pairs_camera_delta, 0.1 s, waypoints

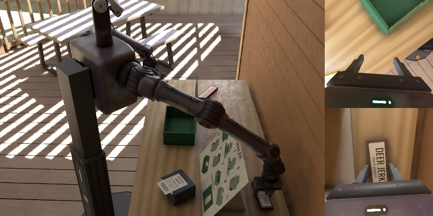R 442 381 1433, 1 68 73, 100 -4 2, 55. L -23 -73 1970, 25 88 39, -73 44 -52, 85. Base. Camera 1950, -2 -83 -56

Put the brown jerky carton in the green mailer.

R: position x=+0 y=-8 z=-5 rotation rx=+0.6 ry=-0.1 rz=-0.3 grip=-3 | L: position x=+0 y=+0 z=+0 rotation rx=+0.1 ry=-0.1 rz=+0.0 | base forward=+0 left=+0 turn_left=+0.0
